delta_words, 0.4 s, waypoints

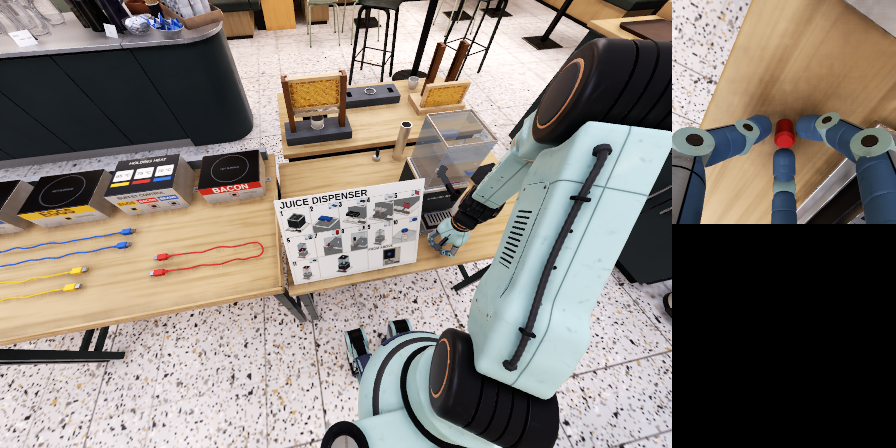R 366 714 333, 0 100 -1, -18 1 98, 22, tips 0 -19 147, 17 10 147, -16 10 147. Base. Camera 739, 0 86 51, 100 0 0

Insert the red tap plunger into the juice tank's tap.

R right 0 close 22t500510499i491495499m508495499 B500500500
